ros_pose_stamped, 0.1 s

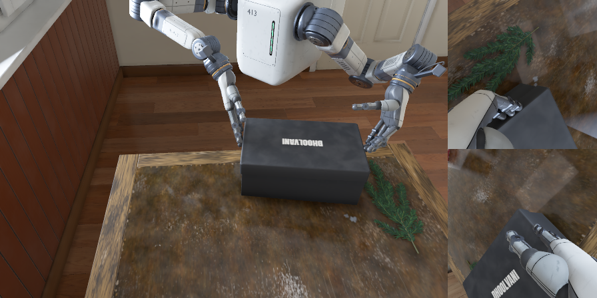R 311 173 205, -40 90 -19, 57 8 -81, 49, tips 68 88 87, 35 146 93, 6 157 97, -23 148 93, -50 124 82. L 182 404 181, 81 -51 -29, -4 -55 84, 96, tips 15 12 123, 21 -106 124, 4 -107 125, -13 -108 121, -28 -104 102. Camera 960 618 732, -57 -51 -65, -66 75 0
right_pose: {position: {x: 0.3106, y: 0.1731, z: 0.2046}, orientation: {x: -0.675, y: -0.373, z: -0.057, w: 0.634}}
right_gripper: {position: 0.0491}
right_thumb: {thumb_x: 0.0683, thumb_y: 0.0876, thumb_z: 0.0866}
right_index: {index_x: 0.0346, index_y: 0.1460, index_z: 0.0932}
right_middle: {middle_x: 0.0060, middle_y: 0.1575, middle_z: 0.0970}
right_ring: {ring_x: -0.0225, ring_y: 0.1482, ring_z: 0.0929}
right_little: {little_x: -0.0496, little_y: 0.1240, little_z: 0.0816}
left_pose: {position: {x: 0.1822, y: 0.4036, z: 0.1815}, orientation: {x: 0.779, y: 0.201, z: 0.409, w: 0.432}}
left_gripper: {position: 0.0960}
left_thumb: {thumb_x: 0.0150, thumb_y: 0.0123, thumb_z: 0.1230}
left_index: {index_x: 0.0211, index_y: -0.1057, index_z: 0.1242}
left_middle: {middle_x: 0.0039, middle_y: -0.1069, middle_z: 0.1251}
left_ring: {ring_x: -0.0126, ring_y: -0.1079, ring_z: 0.1213}
left_little: {little_x: -0.0282, little_y: -0.1044, little_z: 0.1022}

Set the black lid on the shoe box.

right_pose: {position: {x: 0.3066, y: 0.1739, z: 0.2065}, orientation: {x: -0.663, y: -0.372, z: -0.051, w: 0.648}}
right_gripper: {position: 0.0454}
right_thumb: {thumb_x: 0.0687, thumb_y: 0.0875, thumb_z: 0.0867}
right_index: {index_x: 0.0347, index_y: 0.1463, index_z: 0.0932}
right_middle: {middle_x: 0.0054, middle_y: 0.1502, middle_z: 0.1055}
right_ring: {ring_x: -0.0224, ring_y: 0.1434, ring_z: 0.0988}
right_little: {little_x: -0.0496, little_y: 0.1240, little_z: 0.0817}
left_pose: {position: {x: 0.1881, y: 0.3951, z: 0.1819}, orientation: {x: 0.772, y: 0.197, z: 0.409, w: 0.445}}
left_gripper: {position: 0.0884}
left_thumb: {thumb_x: 0.0150, thumb_y: 0.0120, thumb_z: 0.1231}
left_middle: {middle_x: 0.0023, middle_y: -0.0984, middle_z: 0.1265}
left_ring: {ring_x: -0.0126, ring_y: -0.1045, ring_z: 0.1223}
